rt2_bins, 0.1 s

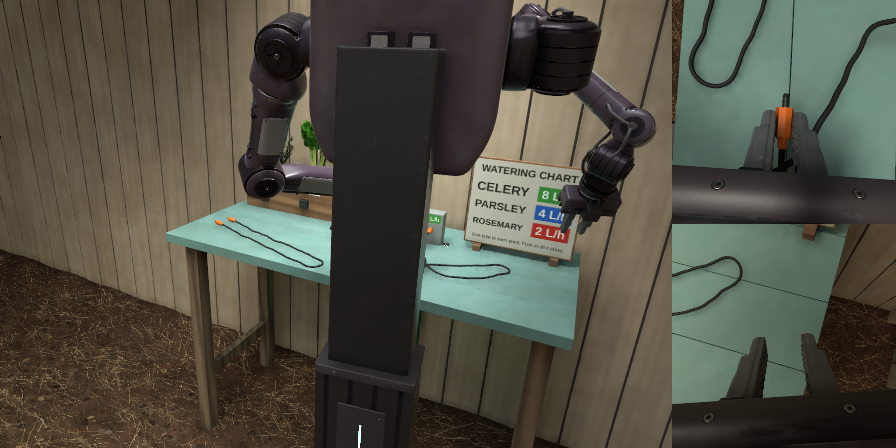R 385 -358 1019, 52 9 -85, 18 -98 0, 28. L 455 199 899, 9 46 -88, 98 -20 -1, 13. Base. Camera -768 -128 1394, 90 27 -35, 30 -95 3

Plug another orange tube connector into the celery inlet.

0 128 127 128 129 128 128 189 128 127 128 128 128 128 254 129 133 127
